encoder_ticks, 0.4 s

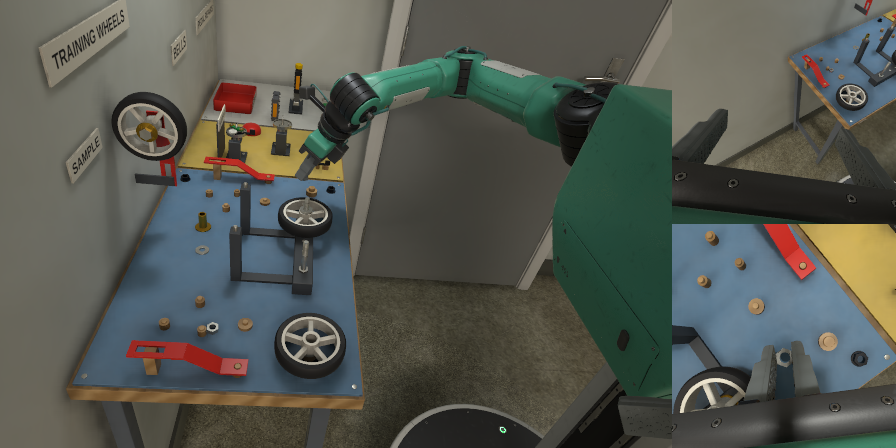R joints 56 76 -60 123 -122 84 74, 527 -428 918, 37 -19 -91, -48 -88 -1, 16. L joints 27 71 30 144 -80 90 16, 378 316 1208, 71 -39 -59, -59 -79 -18, 110. Torso joints 597. Base. Camera 552 392 1413, -11 -79 -61, -99 4 13
2680,2911,1370,3445,656,3003,2894,16,2350,2861,2391,3686,1141,3073,2229,110,597,0,0,2048

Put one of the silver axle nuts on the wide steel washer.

2752,2821,1360,3533,674,3132,2973,0,2353,2866,2389,3684,1144,3070,2230,110,595,0,0,2048
